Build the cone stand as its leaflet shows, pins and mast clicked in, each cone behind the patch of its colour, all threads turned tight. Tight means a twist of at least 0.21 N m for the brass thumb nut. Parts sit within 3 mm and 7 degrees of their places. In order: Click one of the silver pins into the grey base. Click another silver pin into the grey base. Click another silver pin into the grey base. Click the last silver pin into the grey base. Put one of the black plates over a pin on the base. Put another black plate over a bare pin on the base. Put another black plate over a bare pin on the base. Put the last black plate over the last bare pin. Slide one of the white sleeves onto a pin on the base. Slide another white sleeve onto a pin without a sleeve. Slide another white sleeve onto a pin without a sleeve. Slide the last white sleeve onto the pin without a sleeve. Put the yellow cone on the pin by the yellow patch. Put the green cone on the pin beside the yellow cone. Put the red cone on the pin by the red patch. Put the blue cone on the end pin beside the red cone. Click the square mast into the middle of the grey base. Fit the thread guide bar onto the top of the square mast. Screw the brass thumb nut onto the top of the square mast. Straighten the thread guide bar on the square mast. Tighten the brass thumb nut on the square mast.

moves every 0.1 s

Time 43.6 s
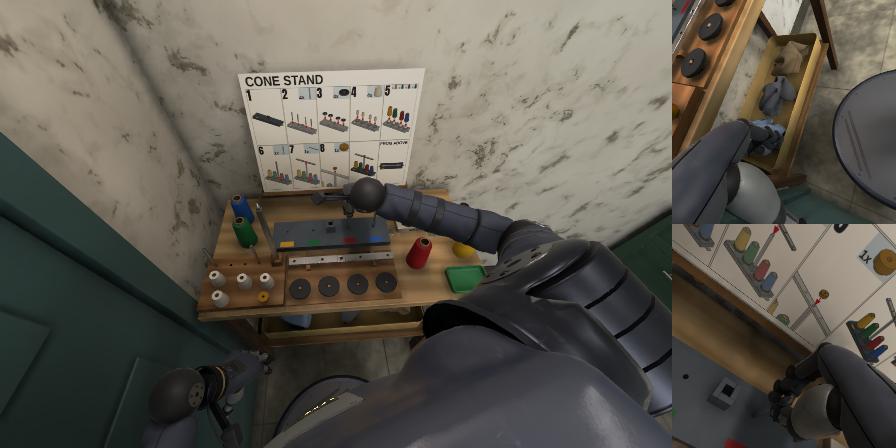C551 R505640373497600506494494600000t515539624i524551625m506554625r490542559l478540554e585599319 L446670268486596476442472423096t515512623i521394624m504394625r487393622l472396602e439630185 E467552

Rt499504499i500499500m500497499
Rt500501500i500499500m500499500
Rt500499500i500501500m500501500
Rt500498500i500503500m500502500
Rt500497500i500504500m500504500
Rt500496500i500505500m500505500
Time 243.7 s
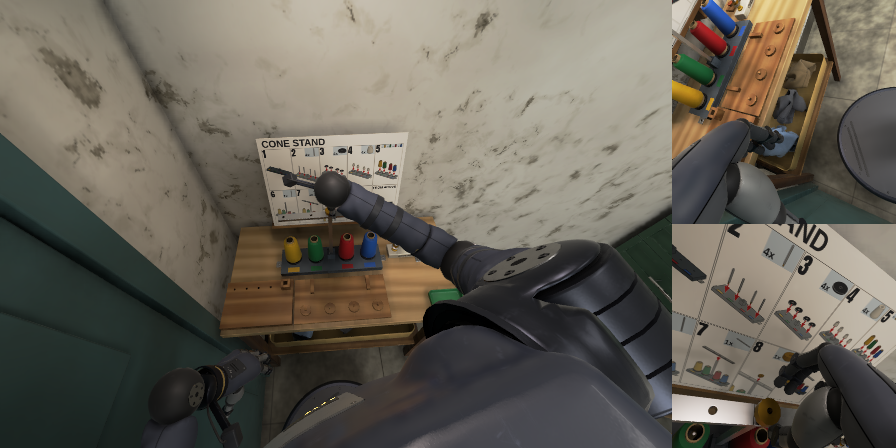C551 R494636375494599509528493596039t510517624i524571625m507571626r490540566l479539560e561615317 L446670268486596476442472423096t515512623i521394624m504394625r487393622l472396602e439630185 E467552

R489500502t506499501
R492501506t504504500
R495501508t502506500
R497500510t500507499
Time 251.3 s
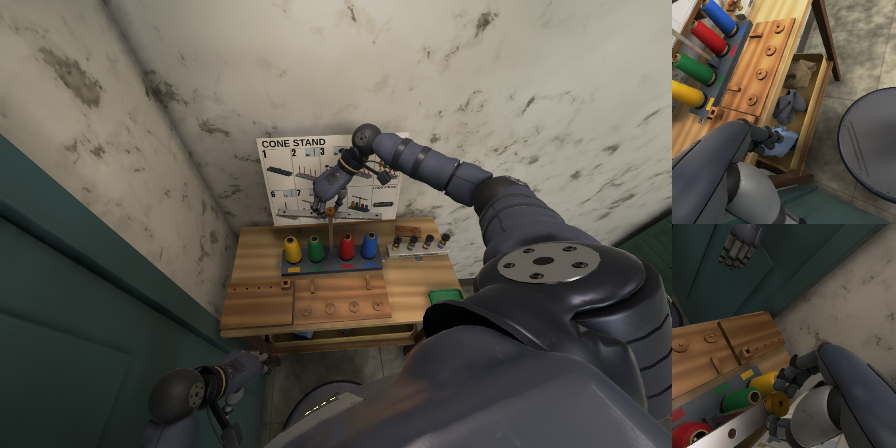C551 R491636372494599509415500448025t514526625i524566625m506565625r490540566l479539560e574587335 L446670268486596476442472423096t515512623i521394624m504394625r487393622l472396602e439630185 E467552

R500500499499505500500i500495500m500495500
R500500500499511500500i500493500
R500500500499520502500i500494499m500499499
R501500500499529503500t501509498i500497499m500496498r500500499l500500499
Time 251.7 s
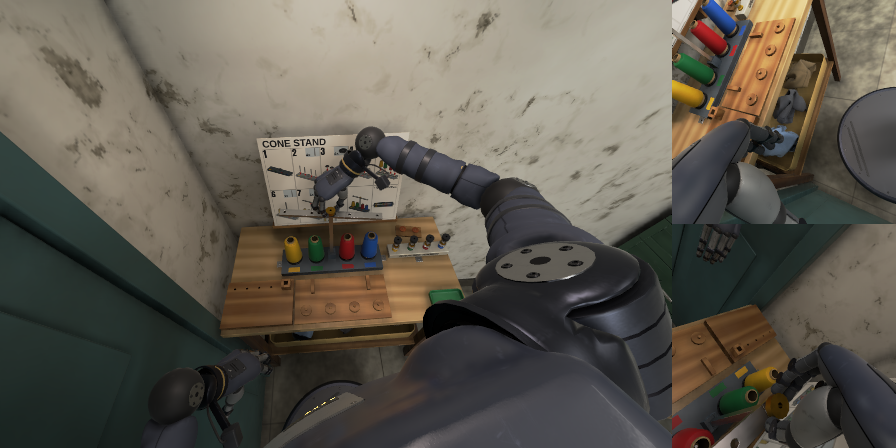C551 R492636372495600508407498463023t514523625i524561626m506562626r490540566l479539560e578587333 L446670268486596476442472423096t515512623i521394624m504394625r487393622l472396602e440630185 E467552

R501500500498538503500t503521494i499494497m500491496r500500497l500500498
R501500500498543504500t504530490i498489495m500486494l501500497
R500500500498543504500t504530490i497486495m499484493r500500497e517509482
R500499500498539504500t504528490i497486495r500500497l501501497e507520481
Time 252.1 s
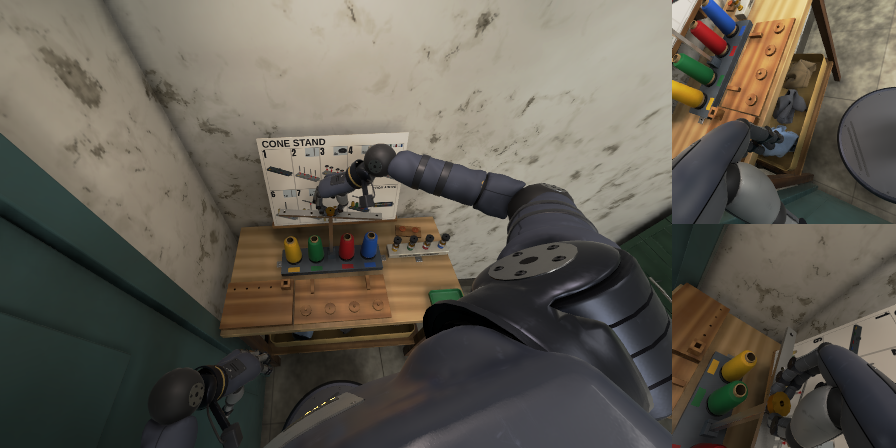C551 R491636372495599509403493521019t514528624i525561625m506563626r490540563l479539557e587587327 L446670268486596476442472423096t515512623i521394624m504394625r487393622l472396602e439630185 E467552

R500499500498533503500m499483492r500500497
R500499500499522502500r500500497l500500498
R500499500500510501500r500500497l500500498
hold
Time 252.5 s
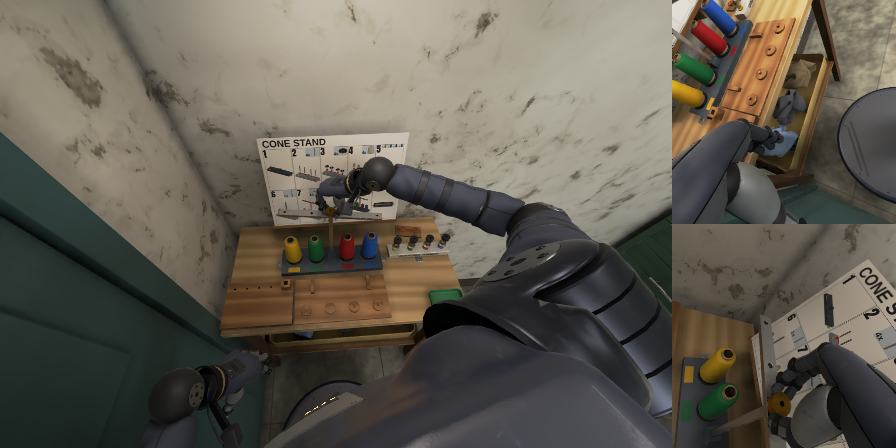C551 R492636372494599508415491552019t513528624i524561625m506563626r490540560l479540555e588592323 L446670268486596476442472423096t515512623i521394624m504394625r487393622l472396602e439630185 E467552

Rr500501497l500501498
hold
hold
Rt505527490r499501499l500501499
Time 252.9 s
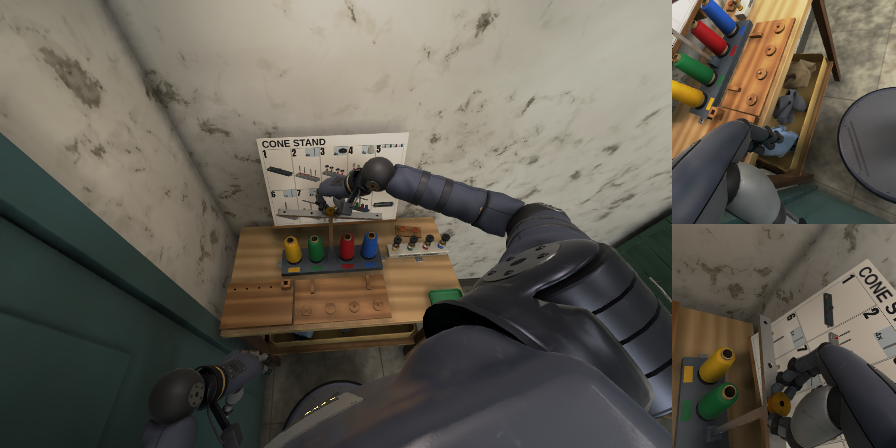C551 R492636372495599509415491552019t514528624i524561625m506563626r490541557l479541552e588592323 L446670268486596476442472423096t515512623i521394624m504394625r487393622l472396602e439630185 E467552

R500499499
hold
Ri497485494r500502499
R500498499
hold
R500498499500503500500
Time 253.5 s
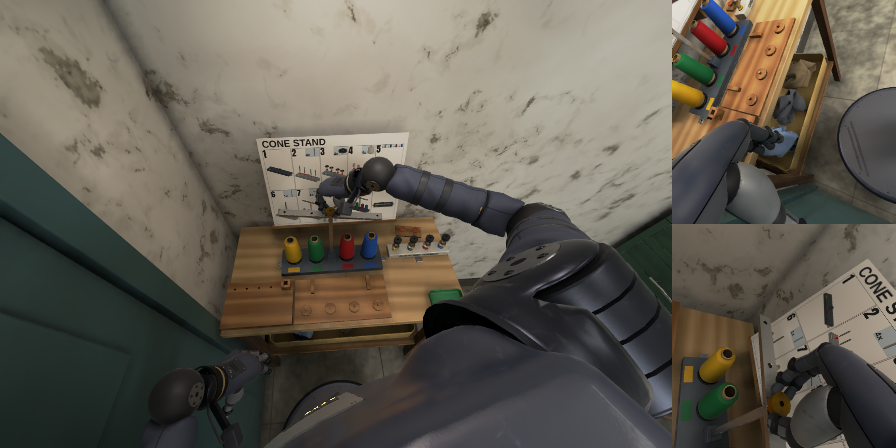C551 R492636372495599509415491552019t514528624i524561625m506563626r490543556l478542551e588592322 L446670268486596476442472423096t515512623i521394624m504394625r487393622l472396602e439630185 E467552

R500498499499512501500
R500499499499521502500
R500498499499525503500
R500498499499523503500
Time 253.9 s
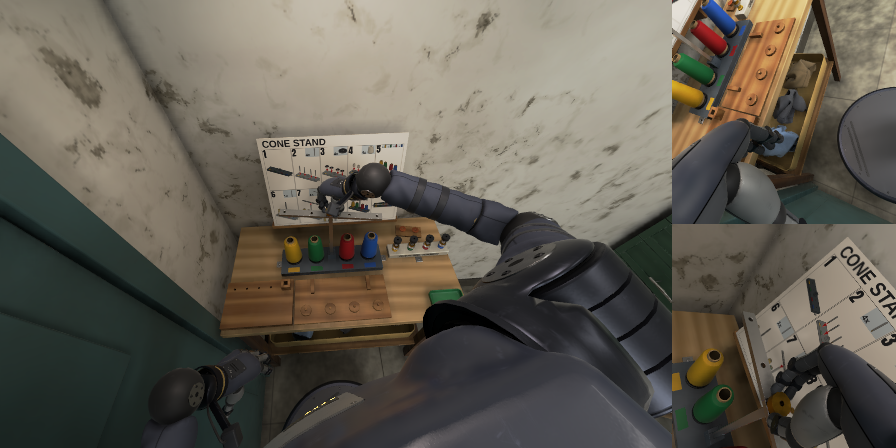C551 R492636372494600508432490572019t514528624i525561625m506563626r490543556l478542551e585597320 L446670268486596476442472423096t515512623i521394624m504394625r487393622l472396602e439630185 E467552

R500498499500514501500
R500498499500506500500
hold
hold
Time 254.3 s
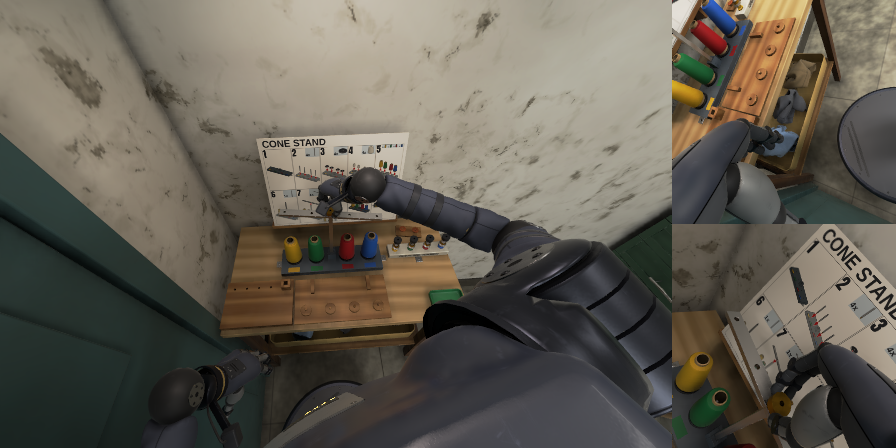C551 R492636372495600508442490581019t513528624i525561625m506563626r490543556l478542551e583600319 L446670268486596476442472423096t515512623i521394624m504394625r487393622l472396602e439630185 E467552

R500498499500510501500
R500498499499521502500
R500498498499526503500
R500498498499524502500t507527490
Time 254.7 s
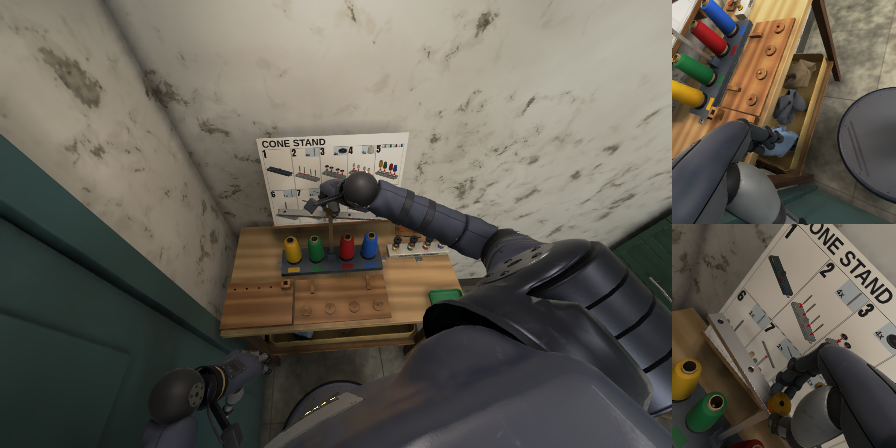C551 R491636372494599508463490592018t513529624i525561625m506563626r490543556l478542551e578606317 L446670268486596476442472423096t515512623i521394624m504394625r487393622l472396602e439630185 E467552

R500498498500515501500
hold
R501498498500501500500
hold
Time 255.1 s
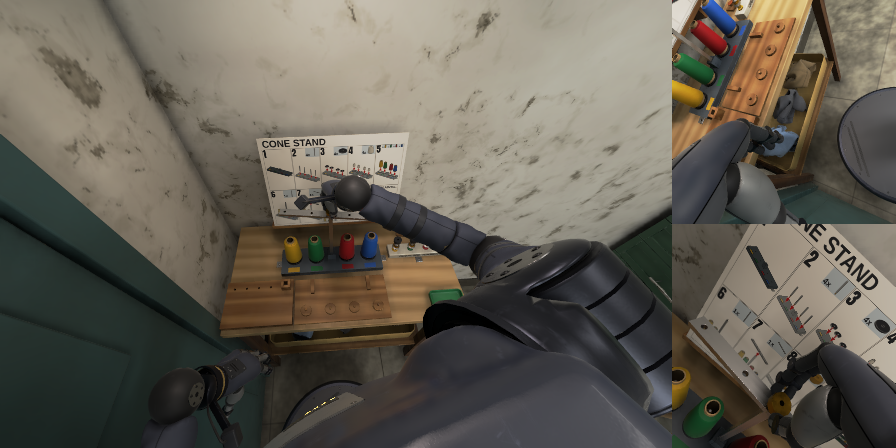C551 R491636372494599509476490597018t513529624i525561625m506563626r490543556l478542551e574609316 L446670268486596476442472423096t515512623i521394624m504394625r487393622l472396602e439630185 E467552

R500498499500502500500
R500498498500511501500
R501498498499520502500
R500499498499525502500
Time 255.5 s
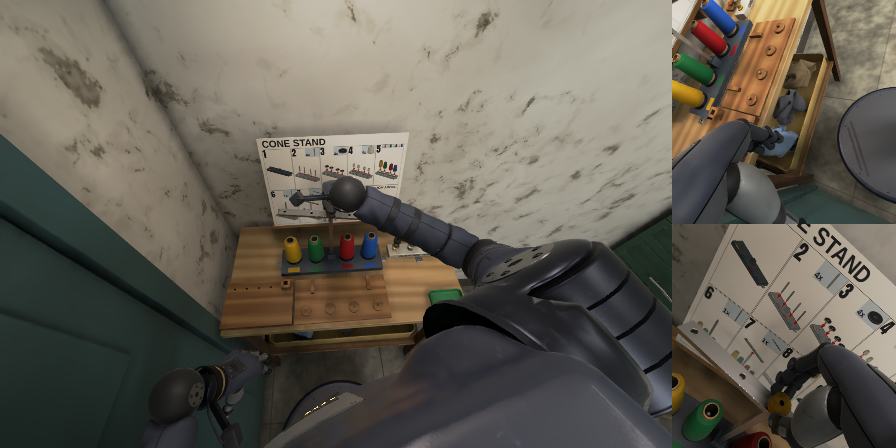C551 R491636372494599508490491599018t513529624i525561625m506564626r490543556l478542551e570612315 L446670268486596476442472423096t515512623i521394624m504394625r487393622l472396602e439630185 E467552

R500498498499525502500t509527490i496484493m499482491
R500498498499516501500
hold
hold
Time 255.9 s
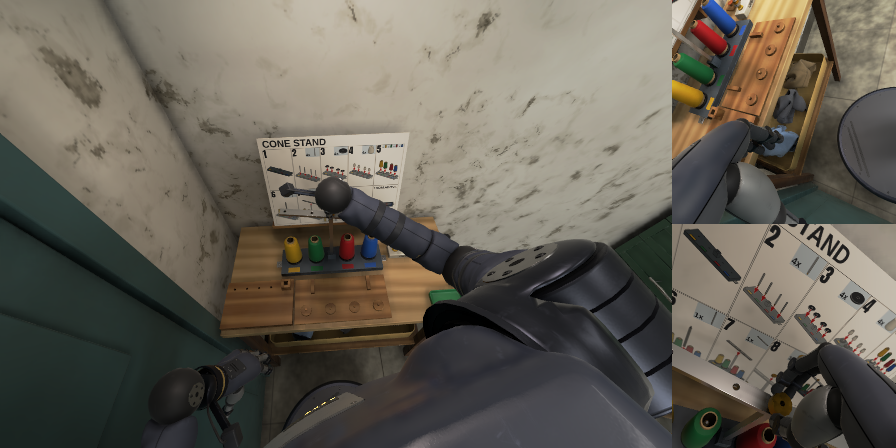C551 R491636372494599508513492599018t512529624i524560625m506564626r490543556l478542551e563616314 L446670268486596476442472423096t515512623i521394624m504394625r487393622l472396602e440630185 E467552

R501498498500505500500t512527490i497485494m499481491
R501498498500509501500
R501499498499510501500
R501498498499509501500
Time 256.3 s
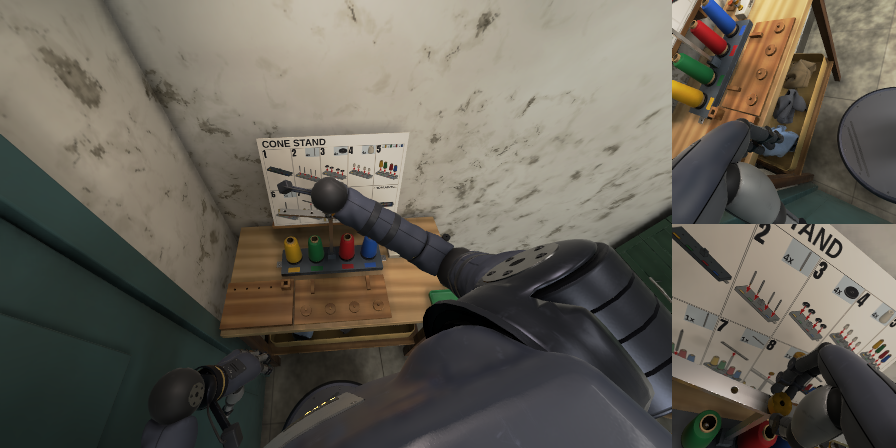C551 R492636372494599508523493597018t512529624i524560625m505564626r490543556l478542551e560617314 L446670268486596476442472423096t515512623i521394624m504394625r487393622l472396602e439630185 E467552

R501498498500506500500
R501499498500503500500
hold
hold
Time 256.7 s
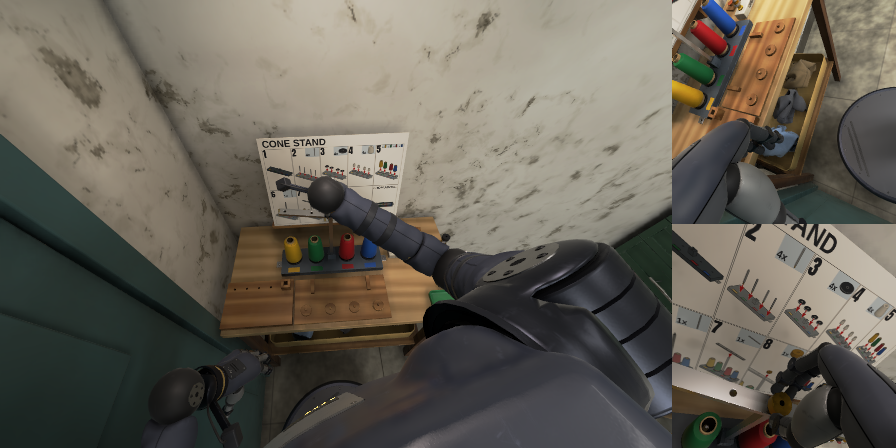C551 R491636372494599509527493596018t512529624i524560625m505564626r490543556l478542551e558618314 L446670268486596476442472423096t515512623i521394624m504394625r487393622l472396602e439630185 E467552

Rt507514496i498492497m500490496
Rt500499500i499500500m500499500
Rt500498500i500501500m500501500
Rt500497500i500502500m500502500
R501499498t501497500i500503500m500503500
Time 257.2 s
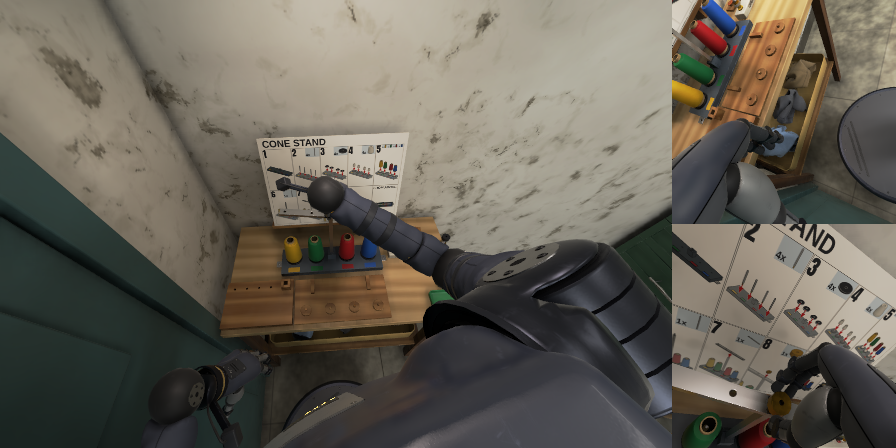C551 R491636372494599509528493596025t511526624i525564626m505567626r490543556l478542551e558618314 L446670268486596476442472423096t515512623i521394624m504394625r487393622l472396602e439630185 E467552

Rt501496500i500507499m500504499r500499502l500499502
Rt502498500i499506499m501504499r500500504l500499504
Rt502499500i499505499m501502499r500499504l500499503
Rt502500501i499501501m501500500r500497504l501498503
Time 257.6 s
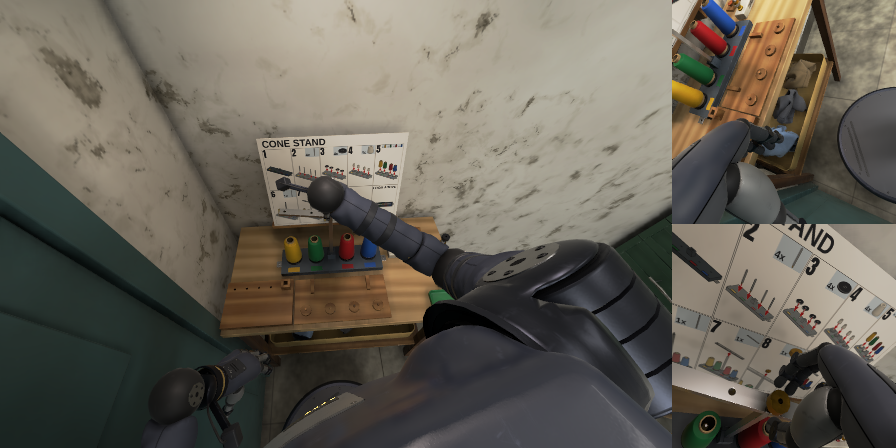C551 R492636372494599508528494596032t514523624i524571625m506571625r490542560l478540555e557618314 L446670268486596476442472423096t515512623i521394624m504394625r487393622l472396602e439630185 E467552

Rr500497504l501498503
Ri500499500r500499505l501499503
hold
Rr500500502l500500502
Rr500500501
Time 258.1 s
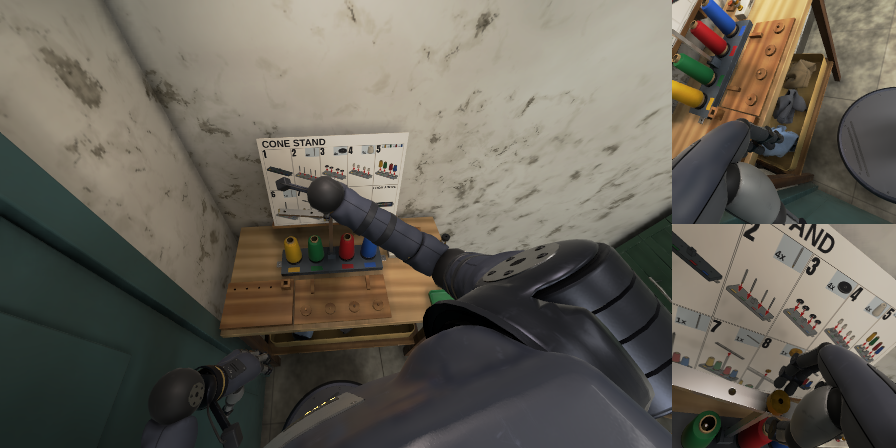C551 R492636372494599508528494596032t514523625i524570625m506570625r490540566l479538559e557618314 L446670268486596476442472423096t515512623i521394624m504394625r487393622l472396602e439630185 E467552

hold
R500501500
hold
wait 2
R500499500t501492500i500508501m500508500
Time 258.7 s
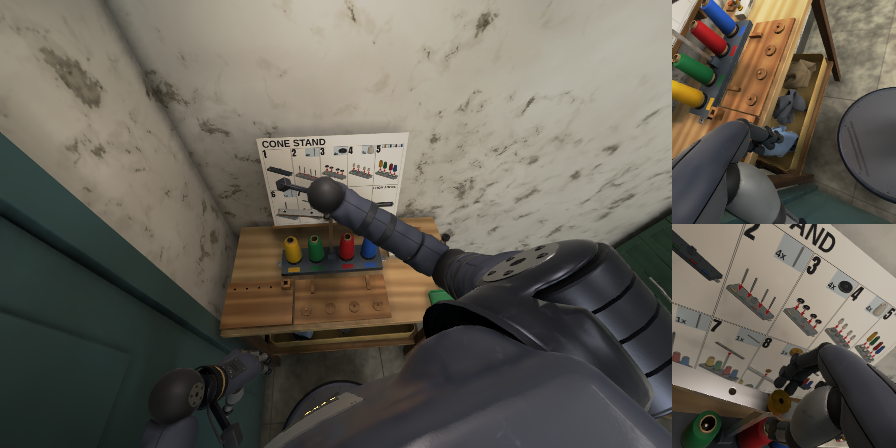C551 R492636372494599508528494596032t514523625i524570625m506570625r490540566l478538559e558618314 L446670268486596476442472423096t515512623i521394624m504394625r487393622l472396602e439630185 E467552

R500497500t501486500i500514501m500514500
R500489500i500512500
R501481500e498494509
R507472500499497499500e504490512
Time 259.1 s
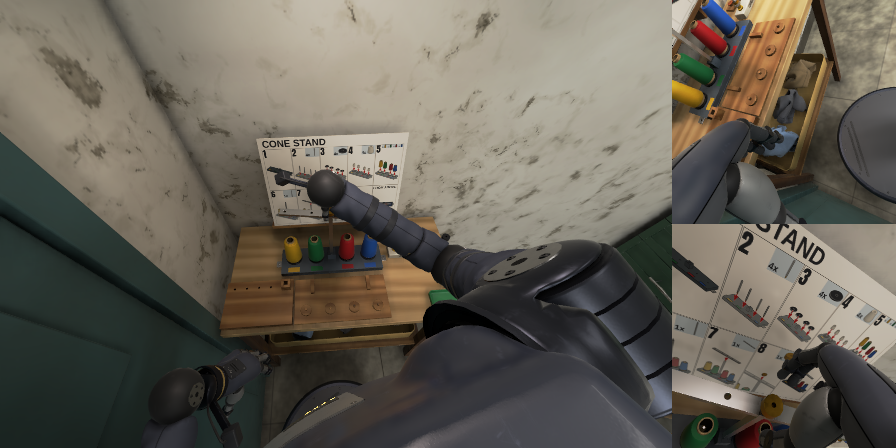C551 R492630372494599508528494596059t515510625i524584625m506584626r490540566l478538559e557617316 L446670268486596476442472423096t515512623i521394624m504394625r487393622l472396602e439630185 E467552

R515466498498493499500e512488512
R526468491497488498500e527487506
R535474483497485497500e539486499
R537481474497483497500e546486491
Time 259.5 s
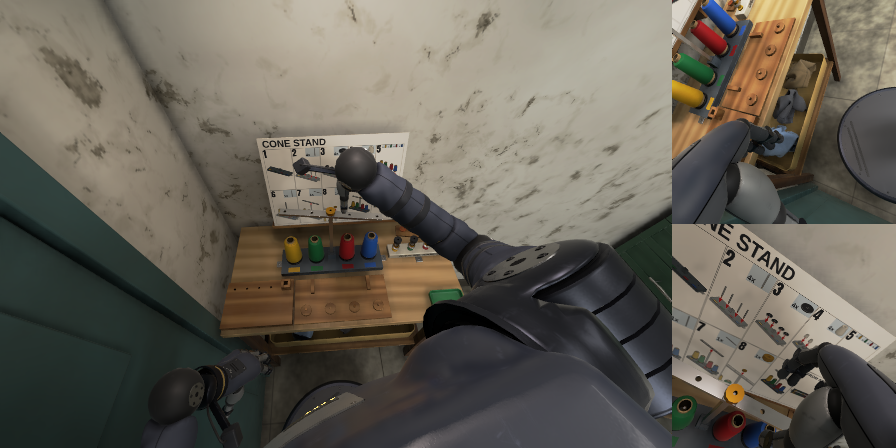C551 R502619368496600504512496599059t515510625i524584625m506584626r490540566l479538559e568611318 L446670268486596476442472423096t515512623i521394624m504394625r487393622l472396602e439630185 E467552

R535487469497484497500e545486486
R526494471497488497500e536489484
R516500477498492498500e525492486
R507502488499496499500
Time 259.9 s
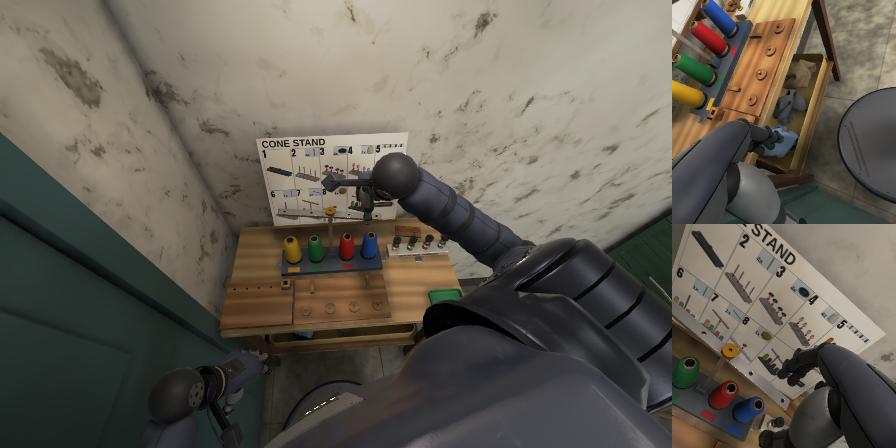C551 R514616356500600501493499600059t515510625i524584625m506584626r490540566l479538559e583606312 L446670268486596476442472423096t515512623i521394624m504394625r487393622l472396602e439629185 E467552

hold
hold
hold
hold
Rt500506500i500495500m500495500
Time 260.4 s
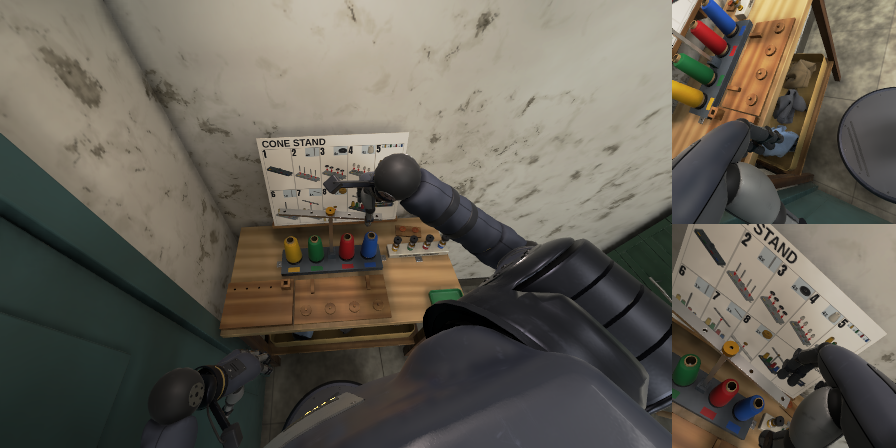C551 R514616356500600500493500600059t515510625i524584625m506584626r490540566l479538559e585606311 L446670268486596476442472423096t515512623i521394624m504394625r487393622l472396602e439630185 E467552

R500498500
R500491500t500506500i500495500m500495500
R501487502t500504500i500495500m500495500
R505499512500501499500t500504500i500495500m500495500
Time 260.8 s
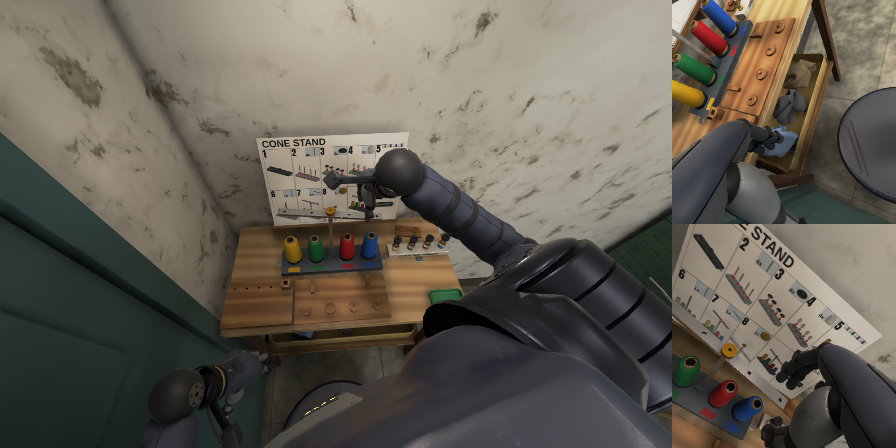C551 R514613356500600500493500600047t515516625i524578625m506578626r490540566l479538559e584605313 L446670268486596476442472423096t515512623i521394624m504394625r487393622l472396602e439630185 E467552

R508516523500503499500t500503499i500498499m500498499l500501500
R512530530499507500500t500513498i499494499m500494498r500500498l500501498
R513537532500510500500t500504499i500498500m500497499r499500500l501500500
R510542523500509500500t500510498i499494499m500494499r500500498l501500499
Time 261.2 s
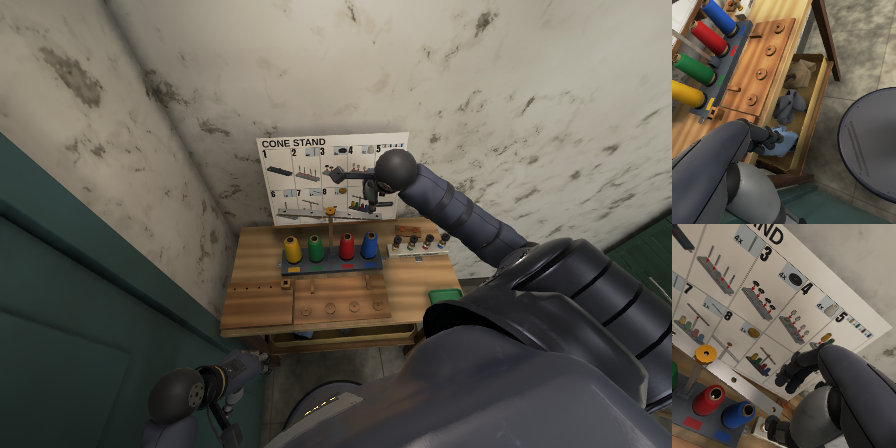C551 R519623367500600499502501600032t516525623i523572625m506572624r490540565l479539558e585606310 L446670268486596476442472423096t515512623i521394624m504394625r487393622l472396602e439630185 E467552

R506543512500506500500t499494501i500502501m500503501r500500501l500500501
R503536504501503500500l500500501
R501526500
R500515499
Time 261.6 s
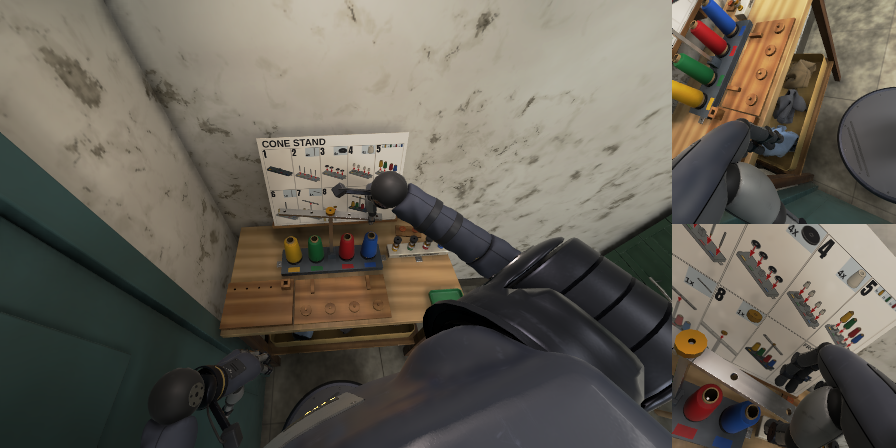C551 R521639371501600499507500600039t515520624i523574626m506574625r490540566l479539559e586610305 L446670268486596476442472423096t515512623i521394624m504394625r487393622l472396602e439630185 E467552

hold
hold
hold
Rt501506500i500494500m500496500
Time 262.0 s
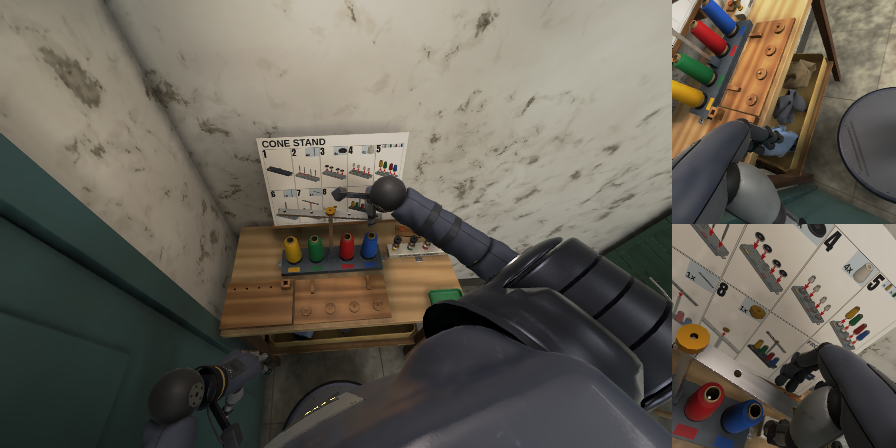C551 R521640371500600500507500600039t514520624i523574626m506574625r490540566l479539559e586610304 L446670268486596476442472423096t515512623i521394624m504394625r487393622l472396602e439630185 E467552

R500498500
Rt500506500i500494500m500495500
R500500500t500504500i500494500m500496500
Rt500504500i500494500m500496500
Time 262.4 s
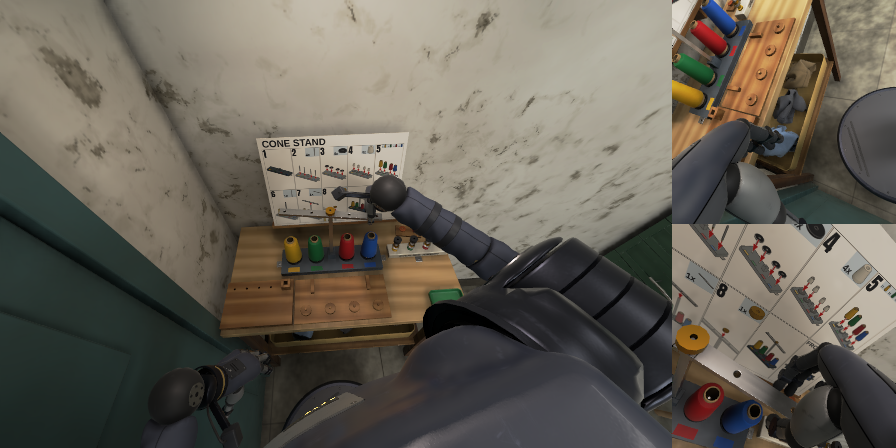C551 R521640371500600500507500600025t515527624i523565626m506568625r490540566l479539559e586610304 L446670268486596476442472423096t515512623i521394624m504394625r487393622l472396602e439630185 E467552

Rt500504500i500494500m500496500
Rt500504500i500499499m500496500
Rt500504500m500496500
R500500502500498500500t500499500m500495500
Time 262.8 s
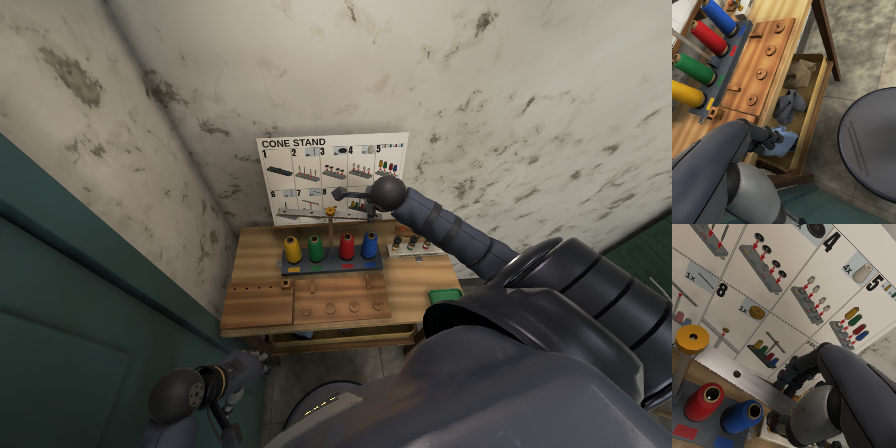C551 R521640371500600500507500600020t515530625i524565625m506564625r490540566l479539559e586610304 L446670268486596476442472423096t515512623i521394624m504394625r487393622l472396602e439630185 E467552

R500500504500495500500t500506498i500495499m500498499
R500500506500493500500t502518494i499490498m500494497r500500498l500500498
R500500508500493500500t503530488i498486496m500490495r500500497l501500497
R500500509500494500500t503533487i498486495m499489495r500500497
